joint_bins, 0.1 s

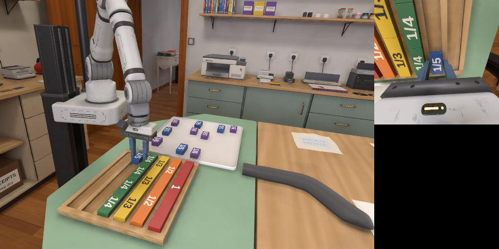R joints 54 38 108 0 34 -131, 359 -414 892, -1 0 -100, -98 22 1, 34. Torso joints 544. Base. Camera 547 -1098 1295, -4 93 -37, 100 6 6

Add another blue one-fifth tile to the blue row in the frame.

128 127 128 128 128 128 101 128 128 128 128
